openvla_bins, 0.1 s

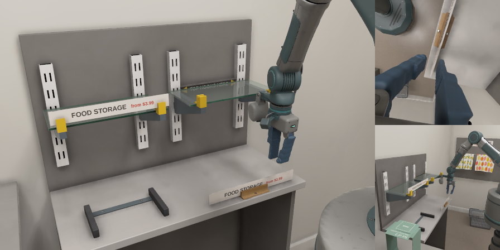R 273 95 1077, 0 91 42, -44 -37 82, 26. Base. Camera 602, -2 -93 -36

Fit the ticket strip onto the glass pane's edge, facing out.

127 140 135 125 129 126 73 128 128 128
